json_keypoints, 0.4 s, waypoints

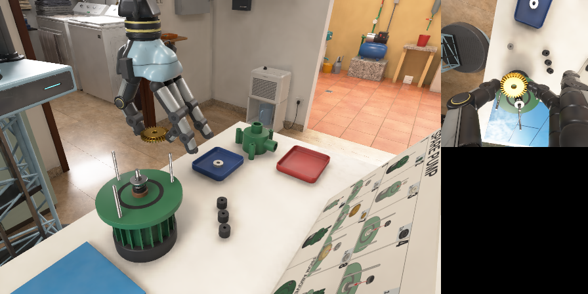R 603 16 210, 2 0 -100, 100 -2 2, 52, tips 0 -40 176, 30 104 173, 0 35 178, -30 98 175. Base. Camera 896 -412 467, -29 81 -51, 94 35 3
{"arm": {"points": [600.3, 15.7, 330.2, 566.7, 16.2, 209.6, 638.3, 14.8, 210.9], "thumb": [0.0, -40.0, 175.9], "index": [30.3, 103.8, 172.9], "middle": [0.0, 34.9, 178.1], "ring": [-30.3, 98.4, 175.2]}, "base": [0.0, 0.0, 0.000]}

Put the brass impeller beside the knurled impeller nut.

{"arm": {"points": [585.2, 84.2, 204.1, 559.2, 87.4, 83.5, 616.0, 80.2, 84.7], "thumb": [0.0, -29.7, 174.0], "index": [30.3, 108.3, 169.8], "middle": [0.0, 18.9, 174.1], "ring": [-30.3, 98.4, 175.1]}}
